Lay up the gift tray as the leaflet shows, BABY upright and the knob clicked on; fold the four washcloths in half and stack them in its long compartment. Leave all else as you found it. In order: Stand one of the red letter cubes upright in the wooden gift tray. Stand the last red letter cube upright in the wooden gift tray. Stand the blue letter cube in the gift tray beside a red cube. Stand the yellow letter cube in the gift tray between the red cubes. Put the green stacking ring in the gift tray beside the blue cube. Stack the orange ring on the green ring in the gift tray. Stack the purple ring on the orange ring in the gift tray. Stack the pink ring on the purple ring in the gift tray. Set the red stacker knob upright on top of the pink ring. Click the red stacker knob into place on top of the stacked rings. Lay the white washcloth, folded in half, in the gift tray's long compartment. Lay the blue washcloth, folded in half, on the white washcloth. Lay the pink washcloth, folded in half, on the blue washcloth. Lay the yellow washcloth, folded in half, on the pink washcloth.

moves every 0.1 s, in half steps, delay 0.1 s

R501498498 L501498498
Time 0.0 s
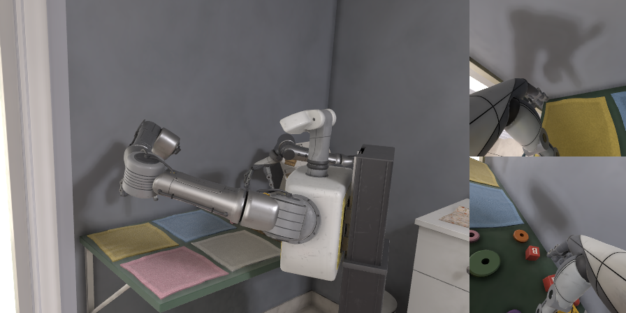C512 R529639730500600500406500535104t509490633i525612635m507613635r489613631e637608705 L416622631500600500594500465104t509510633i525388635m506387635r489387631e438577534

hold
L501496496
L501492496
R501498496e500490500 L501488496e500492503
Re500486500 L501486498e499488504
L501484498e499486504
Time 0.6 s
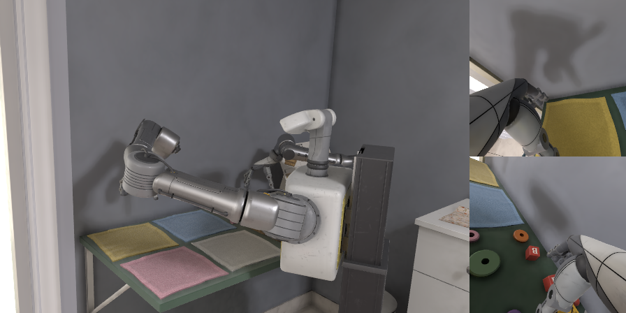C512 R529639730500600500406500535104t509490633i525612635m507613635r489613631e637607704 L416621631500600500594500465104t509510633i525388635m506387635r489387631e438576534

Re500486500 L501482498e500486503
Re500484500 L503480497e500482503
Re500482500 L501476496e500478503
Re501480498 L501472496e500476503
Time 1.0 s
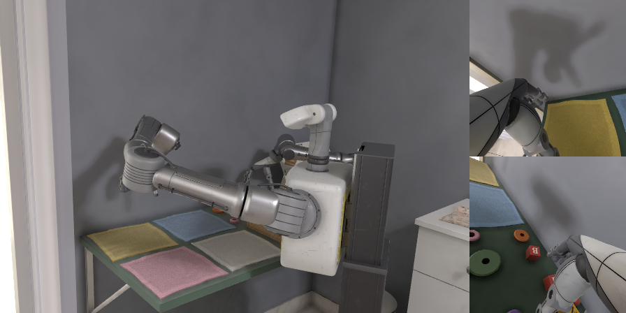C512 R529639730500600500406500535104t509490633i525612635m507613635r489613631e638604704 L416617631500600500593500465104t509510633i525388635m506387635r489387631e438572534

Re501480498 L500470497e500476503
R501498498e501476498 L501468498e499472504
Re501474498 L501466498e499470504
Re500474500 L503464497e500466503
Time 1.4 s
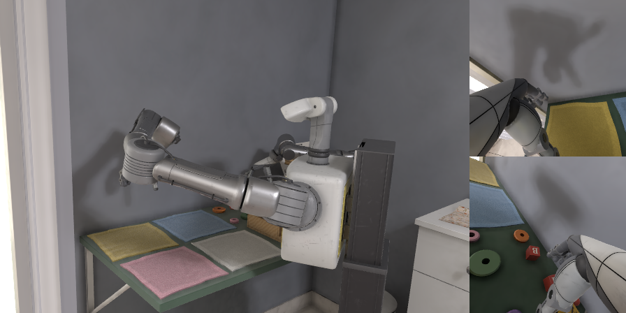C512 R529639730500600500406500535104t509490633i525612635m507613635r489613631e638600703 L416612631500600500594500465104t509510633i525388635m506387635r489387631e438567534

Re500474500 L503462497e500466503
Re500472500 L501460498e500462503
Re498470499 L501458498e500460503
Re498472499 L501458496e500460503
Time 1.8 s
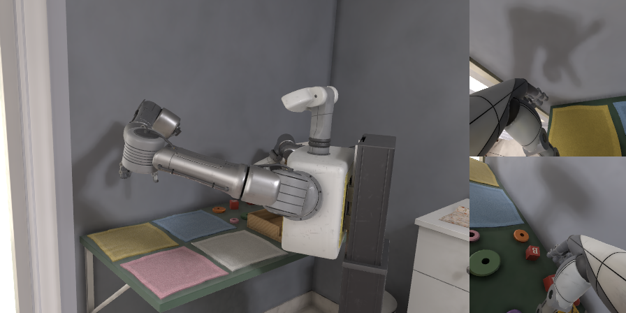C512 R528639730500600500406500535104t509490633i525612635m507613635r489613631e639595703 L416604631500600500593500465104t509510633i525388635m506387635r489387631e438559534

Re498472499 L501454496e500460503
Re498472499 L501454496e500458503
Re497472500 L501452498e500456503
Re497474500 L501452498e502456504
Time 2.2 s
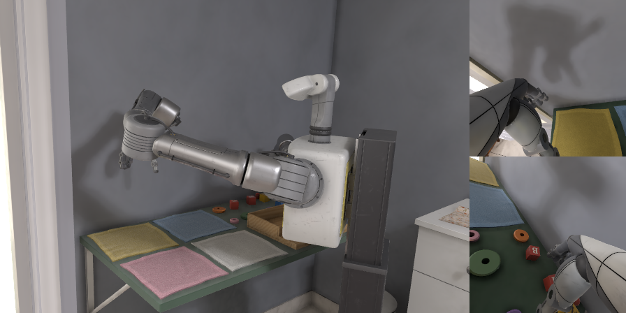C512 R529639730500600500406500535104t509490633i525612635m507613635r489613631e639589702 L416595631500600500594500465104t509510633i525388635m506387635r489387631e438550534

Re496478499 L501450498e502458504
Re496480499 L501448496e500456503
Re496478499 L501448496e500454503
Re496480499 L501454496e500458503
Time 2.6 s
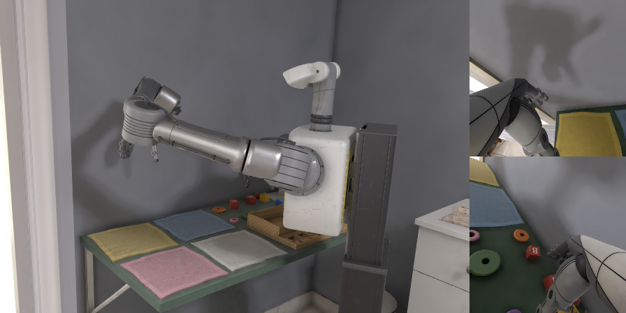C512 R529639730500600500406500535104t509490633i525612635m507613635r489613631e639584702 L416585631500600500594500465104t509510633i525388635m506387635r489387631e438541534

Re496482499 L501456498e499460504
Re494482498 L501454498e499458504
Re494482498 L503452497e500456503
Re495486496 L501456496e500458503
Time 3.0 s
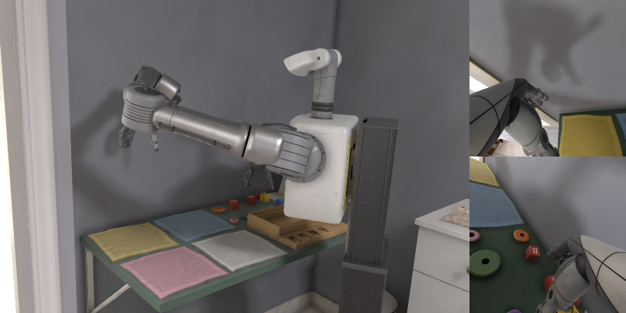C512 R528639730500600500406500535104t509490633i525612635m507613635r489613631e638580701 L416577631500600500593500465104t509510633i525388635m506387635r489387631e438532534

Re494488495 L501458496e500462503
Re494488495 L501456498e499460504
Re492486493 L503454497e499458504
Re492486493 L503452497e500456503
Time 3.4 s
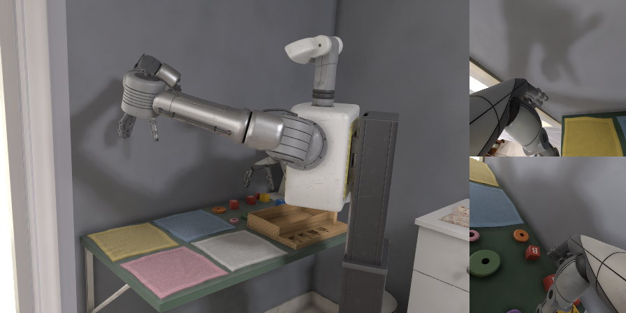C512 R529639730500600500406500535104t509490633i525612635m507613635r489613631e637577700 L416567631500600500594500465104t509510633i525388635m506387635r489387631e438523534

Re492488493 L501450496e500456503
Re492488493 L501456496e500458503
Re491488492 L501458496e500460503
Re491488492 L501458498e499460504
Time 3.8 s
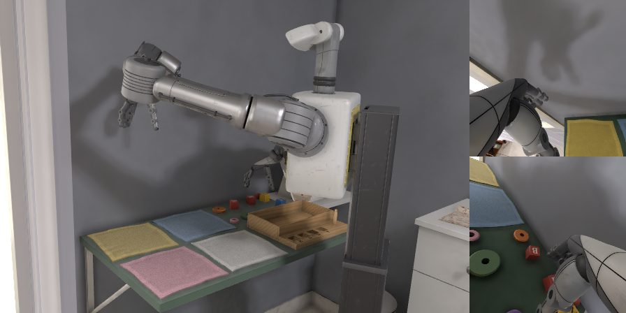C512 R529639730500600500406500535104t509490633i525612635m507613635r489613631e636574698 L416559631500600500594500465104t509510633i525388635m506387635r489387631e438513534

Re491488492 L501456498e500460506
Re491488492 L503458497e499462504
Re489488491 L503460497e500462503
Re489488491 L501462496e500462503
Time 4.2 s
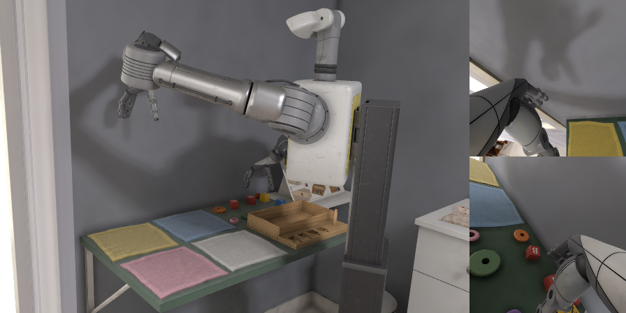C512 R529639730500600500406500535104t509490633i525612635m507613635r489613631e635571696 L416550631500600500594500465104t509510633i525388635m506387635r489387631e438505534

Re489488491 L501464496e499464504
Re491488492 L501466496e499468504
Re491490492 L503470497e499472504
Re492492493 L503472497e499476504
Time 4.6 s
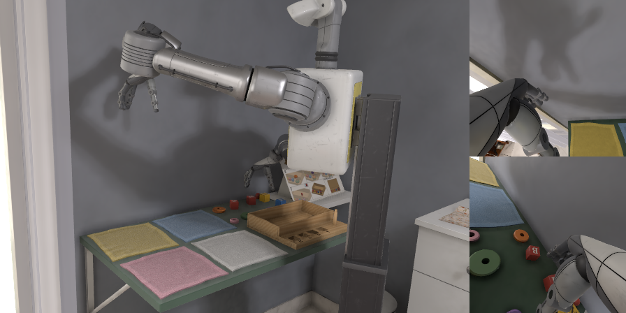C512 R529639730500600500406500535104t509490633i525612635m507613635r489613631e634568694 L416543631500600500594500465104t509510633i525388635m506387635r489387631e438497534

Re493492496 L503474497e500478503
Re494492498 L501476496e500480503
Re494494498 L501478496e500484503
Re494494498 L503480497e500486506
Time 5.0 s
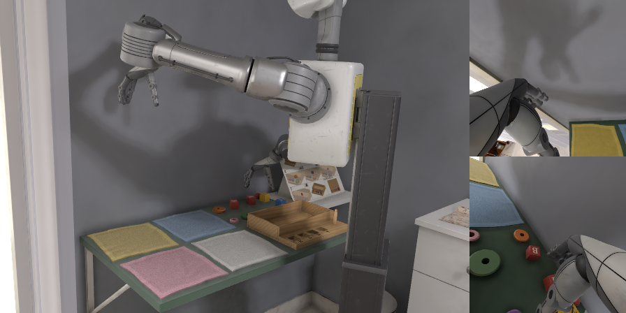C512 R529639730500600500406500535104t509490633i525612635m507613635r489613631e633566693 L416538631500600500593500465104t509510633i525388635m506387635r489387631e438492534

R500494497 L503486497e500488506
L501488498
L501490496
R503498497
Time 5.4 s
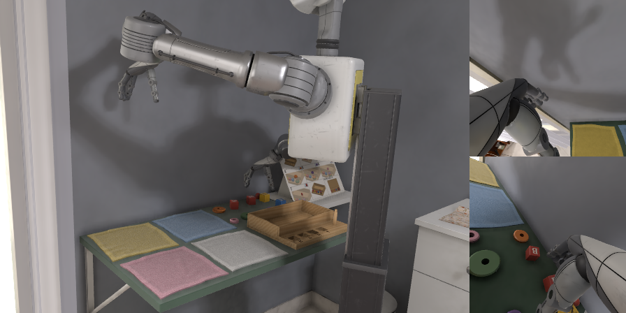C512 R528639730500600500406500535104t509490633i525612635m507613635r489613631e632565692 L416535631500600500594500465104t509510633i525388635m506387635r489387631e438489534

L501496496
hold
hold
E493504
E470515
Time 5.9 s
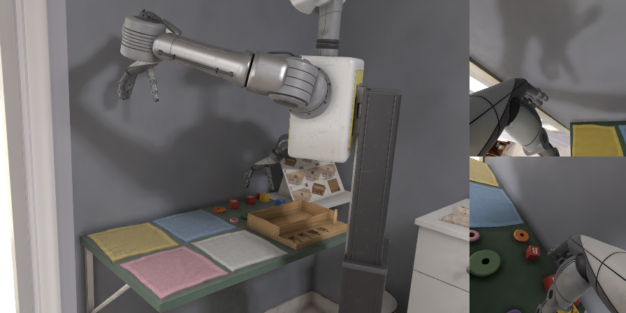C512 R529639730500600500406500535104t509490633i525612635m507613635r489613631e632565692 L416534631500600500594500465104t509510633i525388635m506387635r489387631e438489534

E439530
E413542
E406546
E423538
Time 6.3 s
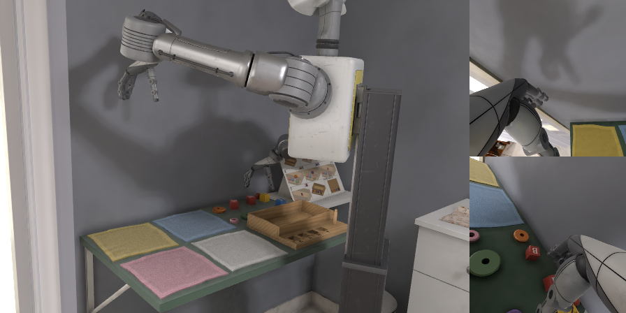C512 R529639730500600500406500535104t509490633i525612635m507613635r489613631e632565692 L416535631500600500594500465104t509510633i525388635m506387635r489387631e438489534

hold
hold
hold
hold
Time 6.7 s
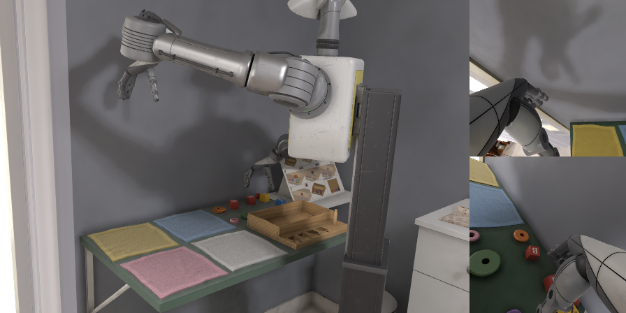C512 R529639730500600500406500535104t509490633i525612635m507613635r489613631e632565692 L416534631500600500594500465104t509510633i525388635m506387635r489387631e438489534

hold
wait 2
R499496498
R496496499 B499500499
R492498498 B497500498
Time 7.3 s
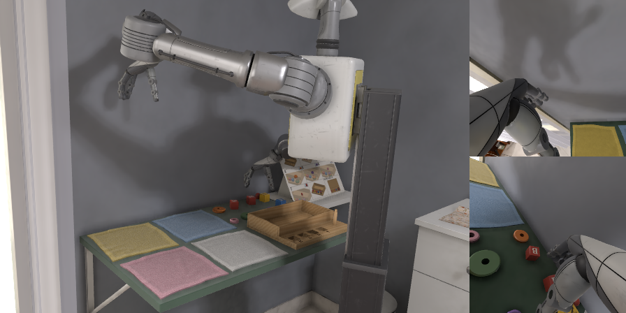C512 R528639730500600500406500535104t509490633i525612635m507613635r489613631e632565692 L416534631500600500594500465104t509510633i525388635m506387635r489387631e438489534

R488498499 B495500497
R482498499500498500500 B494500497
R477496500 B492500496
R473496501500498500500 B491500495
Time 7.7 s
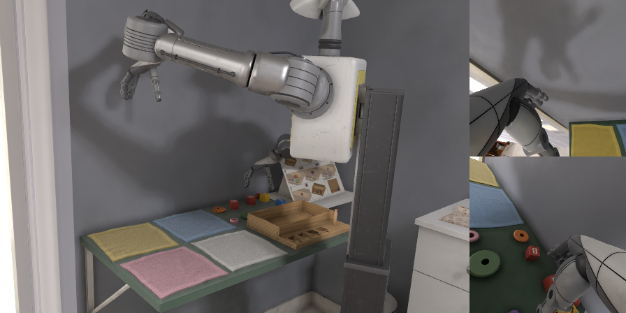C512 R528639730500600500406500535104t509490633i525612635m507613635r489613631e632566692 L419534631500600500593500464104t509510633i525388635m506387635r489387631e439489534

R469496500500498500500 B490500494
R463498501502496500500 B488500493
R458498502 B487500492
R456496502500496502500 B486500492
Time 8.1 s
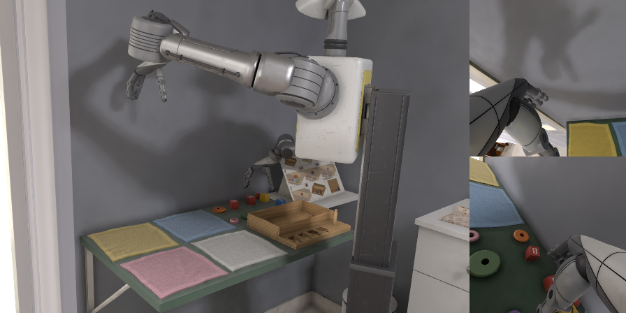C512 R528639730501600500406500535104t509490633i525612635m507613635r489613631e633568693 L424535633500600500593500462104t509510633i525388635m506387635r489387631e442489535

R454496502 B485500492
R450496503500496500500 B484500491
R451498501502496500500 B483500490
R448496503502496500500 B483500490
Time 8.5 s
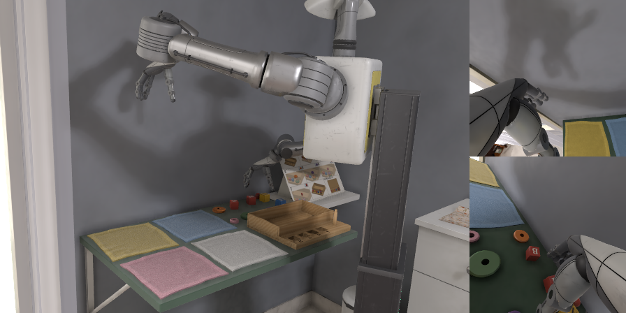C512 R528639730500600499406501535104t509490633i525612635m507613635r489613631e633570692 L431534634500600500592500460104t509510633i525388635m506387635r489387631e447489536

R446498503500496500500 B483500490
R444494503500496500500 B483501490
R445496502500496500500 B482501490
R445496502502496500500 B482500490
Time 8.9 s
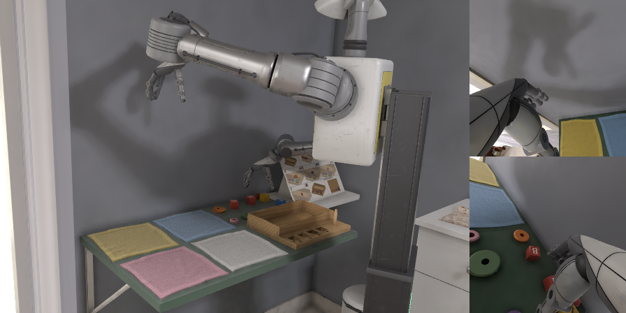C512 R528639730501600499406501535104t509490633i525612635m507613635r489613631e633573692 L440534635500600500590500457104t509510633i525388635m506387635r489387631e453489537

R447498503502496500500 B482500490
R449496503502496502500 B483500491
R449496502500496502500 B484500491
R451496502 B485500491
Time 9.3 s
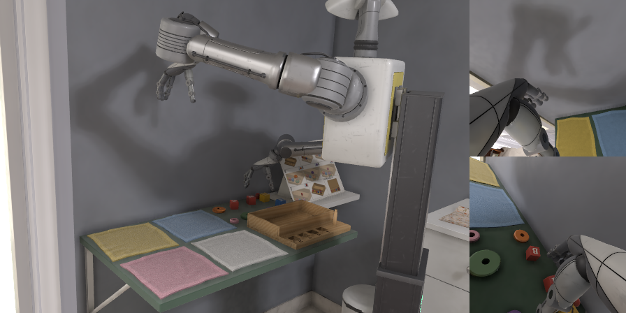C512 R528639730500600500406500535104t509490633i525612635m507613635r489613631e633575690 L449534636500600500589500455104t509510633i525388635m506387635r489387631e459489537

R453498501500496500500 B485500491
R457496502 B486500492
R464496501502498500500 B487500493
R468496500502498500500 B488500494
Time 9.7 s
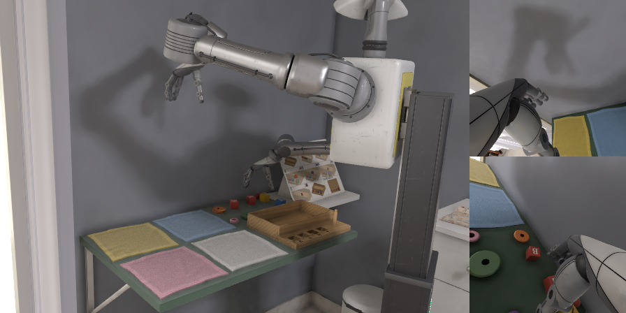C512 R528639730500600500406500535104t509490633i525612635m507613635r489613631e633576688 L456534637500600500588500453104t509510633i525388635m506387635r489387631e464489538

R470496500 B490500494
R474496501500498500500 B491500495
R476498501 B493500496
R482498498500498500500 B494500497
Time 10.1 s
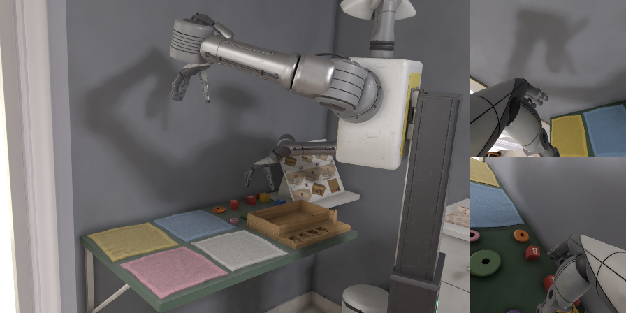C512 R529639730501600500406501535104t509490633i525612635m507613635r489613631e632577687 L461534637500600500587500451104t509510633i525388635m506387635r489387631e467489538

R488496499 B496500497
R494498497
hold
hold
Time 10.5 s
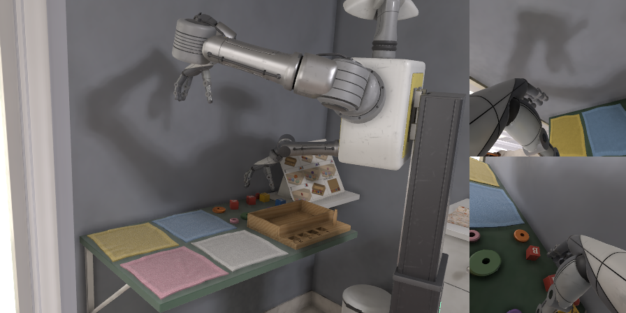C512 R529639730501600500406501535104t509490633i525612635m507613635r489613631e632577686 L463534638500600500587500451104t509510633i525388635m506387635r489387631e469489538

hold
hold
Rr499486501
Rr499458493
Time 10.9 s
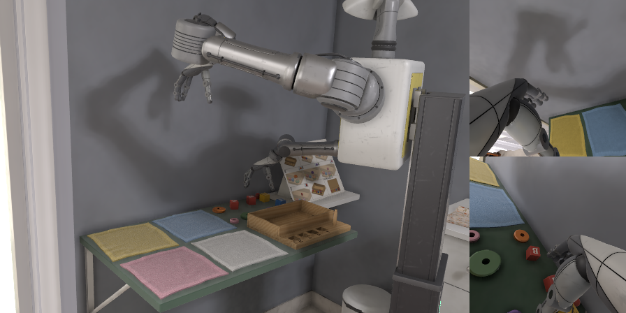C512 R528639730501600500406501535104t509490633i525612635m507613635r489613631e632577686 L462535638500600500587500451104t509510633i525388635m506387635r489387631e469489538

Ri501500500r500435464
Rr501448445
Rr502474453
hold
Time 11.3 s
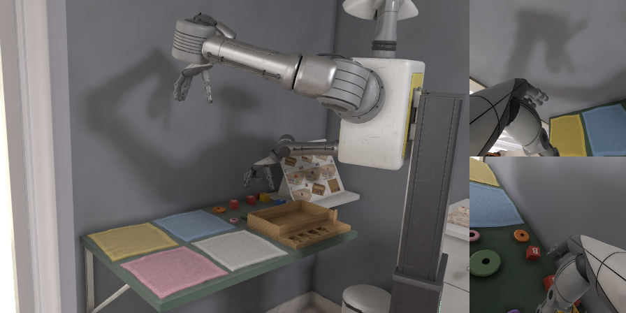C512 R528639730500600500406500535104t509490633i526612635m507613635r488547598e632577686 L462534638500600500587500451104t509510633i525388635m506387635r489387631e469489538

Rr501499493
Rt500503501i500499500m500499500r500501495
R498498498500504500500t501506501i500495501m500496500
R494498497500508500500t501509501i500492501m500492500
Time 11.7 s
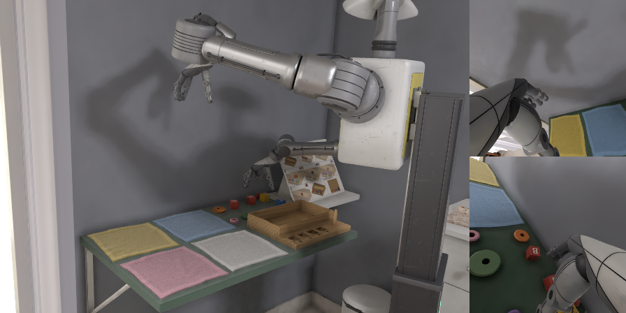C512 R528639730500600500406501535104t509491633i526611635m507612635r489543573e632577686 L462534638500600500587500451104t509510633i525388635m506387635r489387631e469489538

R488498497500512500500t502510500i500490500m500490500
R484498498500518500500t502509500i500490500m500489500
R478498498500524500500t501509499i500491499m500489500
R474500497502530500500t502509500i500491500m500489500
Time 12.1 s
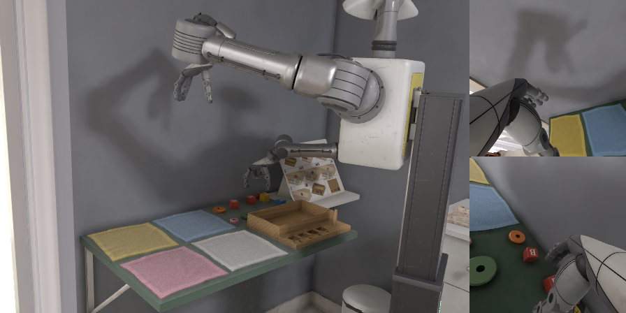C512 R526639730500600499410501543082t511502634i526600636m506602635r489544572e629580684 L462534638500600500587500451104t509510633i525388635m506387635r489387631e469489538

R472500495502532500500t502509500i500490500m500490500
R472502495502532500500t500508500i500496500m500496500r500500499
R470500497502532500500t500499500i500500499r500499500
R470502497502534498500t500499500i500499500m500498500
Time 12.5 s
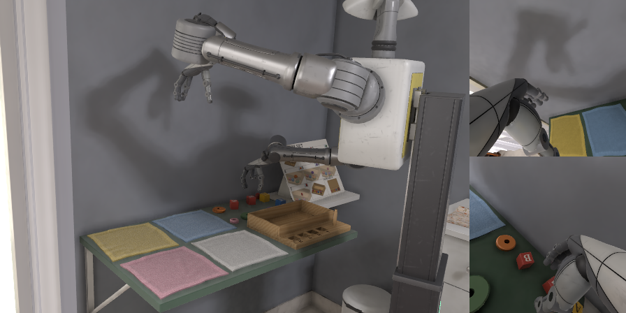C512 R520640730500600499423500564059t513514634i526589635m506590635r489544571e622586679 L462534638500600500587500451104t509510633i525388635m506387635r489387631e469489538

R470502497500534498500t500508499i500495500m500495499r500500499
R470504497500534500500t500499500i500499500m500499500r500501500
R470504497502532500500t500501500i500499500m501500500
R470504497502532498500i500501500r500500501
